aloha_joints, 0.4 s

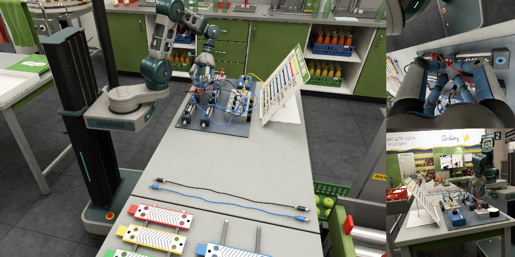R joints -28 -30 16 113 39 77 -6, 392 210 953, -15 -48 -86, 86 37 -35, 35, tips 0 -27 158, 27 0 158, 0 27 158, -27 0 158. Torso joints 568. Base. Camera 572 -1043 1584, -14 80 -59, 99 17 -1
[-0.481, -0.515, 0.277, 1.977, 0.677, 1.351, -0.110, 0.22, 0.000, -0.027, 0.158, 0.027, 0.000, 0.158, 0.000, 0.027, 0.158, -0.027, 0.000, 0.158, 0.568, 0.000, 0.000, 0.000]

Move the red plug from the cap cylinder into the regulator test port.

[-0.495, -0.534, 0.245, 2.131, 0.546, 1.212, -0.053, 0.22, 0.000, -0.027, 0.158, 0.028, 0.000, 0.158, 0.000, 0.027, 0.157, -0.027, 0.000, 0.158, 0.568, 0.000, 0.000, 0.000]
